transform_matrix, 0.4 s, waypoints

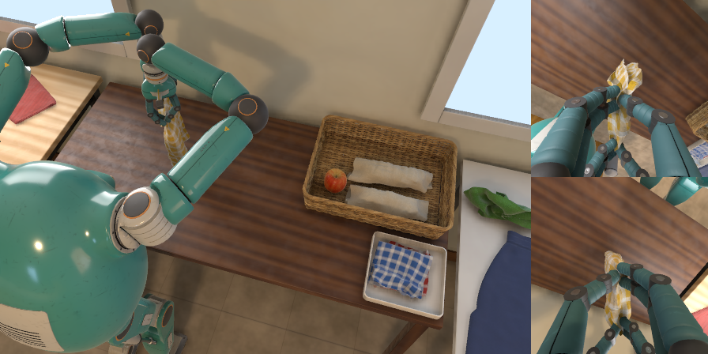R 405 -98 1081, -6 0 -100, -50 87 3, 0, tips 0 -8 146, 12 5 147, -12 6 147. L 499 -48 1077, -6 1 -100, 48 -87 -4, 0, tips 0 8 146, 12 -7 146, -12 -5 147. Base. Camera -381 -610 2050, 56 15 -81, 28 -96 2
right matrix: -0.867 -0.496 -0.058 0.405 -0.497 0.868 0.004 -0.098 0.048 0.033 -0.998 1.081; gripper: 0.000; thumb: 0.000 -0.008 0.146; index: 0.012 0.005 0.147; middle: -0.012 0.006 0.147
left matrix: 0.874 0.483 -0.059 0.499 0.484 -0.875 0.009 -0.048 -0.047 -0.037 -0.998 1.077; gripper: 0.000; thumb: 0.000 0.008 0.146; index: 0.012 -0.007 0.146; middle: -0.012 -0.005 0.147
base: 0.000 0.000 0.000

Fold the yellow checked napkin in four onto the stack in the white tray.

right matrix: -0.736 -0.671 -0.090 0.387 -0.674 0.739 0.002 -0.140 0.065 0.062 -0.996 1.098; thumb: 0.000 0.000 0.142; index: 0.012 -0.002 0.144; middle: -0.012 0.001 0.145
left matrix: 0.746 0.660 -0.085 0.467 0.663 -0.748 0.010 -0.069 -0.057 -0.063 -0.996 1.092; thumb: 0.000 0.000 0.143; index: 0.012 -0.002 0.144; middle: -0.012 0.001 0.144
